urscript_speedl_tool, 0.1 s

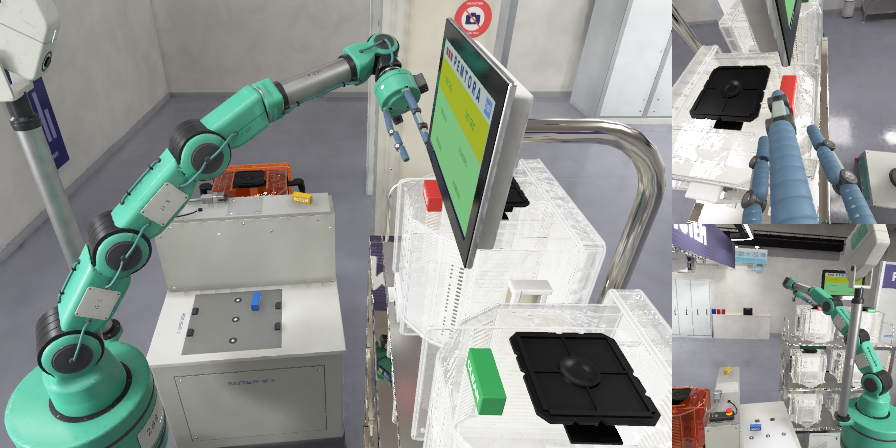R 186 441 1002, 26 50 -83, -75 -43 -50, 61. Camera 988, -1 54 84, 100 1 0

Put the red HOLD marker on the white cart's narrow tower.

speedl(in_tool([-0.004, 0.001, 0.039, 0.00, 0.00, 0.00]), a=5)
rq_move(133)
